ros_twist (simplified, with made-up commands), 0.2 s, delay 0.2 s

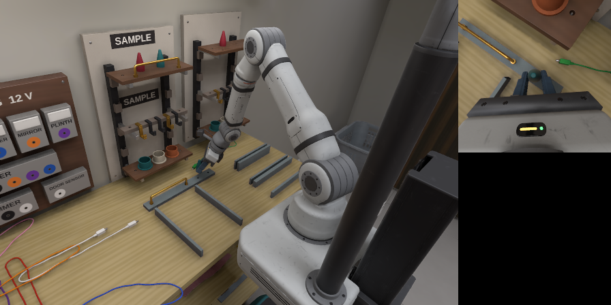R 591 -7 65, 36 34 -87, 69 -72 0, 26. Base. Camera -169 586 793, 59 -59 -55, -67 -74 8

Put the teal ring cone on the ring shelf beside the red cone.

twist: {linear: {x: 0.025, y: -0.105, z: 0.216}, angular: {x: 0.00, y: 0.00, z: -0.21}}
gripper: {position: 0.017}
cmd_vel: {linear: {x: 0.000, y: 0.000}, angular: {z: 0.00}}
